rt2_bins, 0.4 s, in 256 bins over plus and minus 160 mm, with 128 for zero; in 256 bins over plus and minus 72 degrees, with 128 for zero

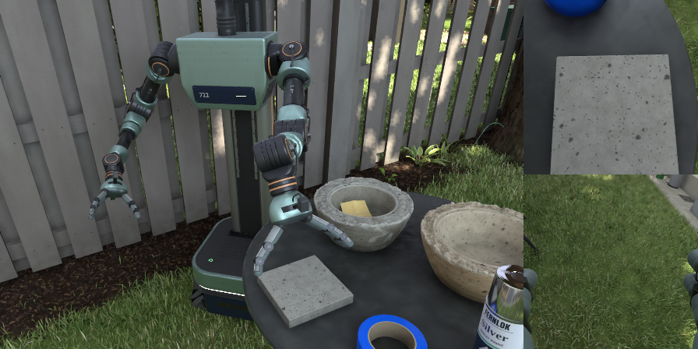R 443 -300 639, 79 49 -37, 60 -75 29, 126, tips 0 -75 146, 12 74 147, -12 74 147. L 749 406 802, 42 38 -83, 62 -78 -5, 126, tips 0 101 126, 12 -102 129, -12 -102 129. Camera 1401 528 1330, -86 -27 -44, -28 96 -4

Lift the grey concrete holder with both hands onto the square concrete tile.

0 128 128 128 128 128 128 0 128 128 128 128 128 128 128 128 128 128 128 93 128 128 128 0 128 124 132 128 135 132 128 134 132
